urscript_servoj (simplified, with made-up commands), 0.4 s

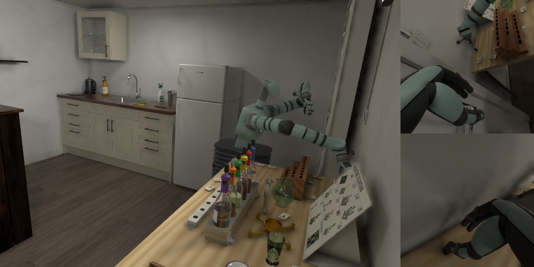R joints 96 64 -97 59 -130 70 -101, 704 -459 896, 22 10 -97, 40 -92 0, 32, tips 12 17 105, 18 61 105, 4 62 105. L joints 107 62 -42 117 133 -102 66, 409 61 1160, 0 0 -100, -62 78 0, 32, tips 13 -17 105, 18 -62 105, 3 -62 106. Torso joints 178. Base. Camera 495 -1980 1448, -40 88 -25, 90 43 6
right: servoj([1.6753, 1.1213, -1.6891, 1.0257, -2.2613, 1.2176, -1.7573])
right: rq_move(154)
right: set_thumb([0.012, 0.017, 0.105])
right: set_index([0.018, 0.061, 0.105])
right: set_middle([0.004, 0.062, 0.105])
left: servoj([1.8733, 1.0887, -0.7409, 2.0361, 2.3281, -1.7839, 1.1574])
left: rq_move(153)
left: set_thumb([0.013, -0.017, 0.105])
left: set_index([0.018, -0.062, 0.105])
left: set_middle([0.003, -0.062, 0.106])
set_torso([0.178])
set_base([0.000, 0.000, 0.0000])

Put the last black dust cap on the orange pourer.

right: servoj([1.6145, 1.0844, -1.6834, 0.9917, -2.2707, 1.1617, -1.7084])
right: rq_move(159)
right: set_thumb([0.012, 0.019, 0.105])
right: set_index([0.018, 0.060, 0.105])
right: set_middle([0.003, 0.062, 0.105])
left: set_thumb([0.012, -0.018, 0.105])
set_base([0.000, 0.000, -0.0001])
